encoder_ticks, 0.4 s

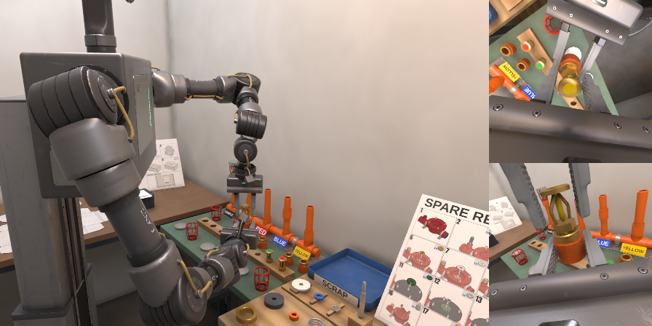R joints 19 5 -70 79 -3 10 -161, 401 204 184, 31 95 0, 95 -31 0, 38. L joints 91 27 -116 124 -68 -13 83, 397 195 233, 0 0 -100, -98 19 0, 38. Torso joints 902. Base. Camera 268 -837 668, 12 96 -25, 99 -12 1
2269,2108,1251,2945,2012,2164,221,38,3086,2356,728,3462,1272,1897,2998,38,902,0,0,2048

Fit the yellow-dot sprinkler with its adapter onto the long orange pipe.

2269,2108,1252,2947,2012,2163,221,32,3081,2360,736,3463,1268,1894,3574,38,901,0,0,2048
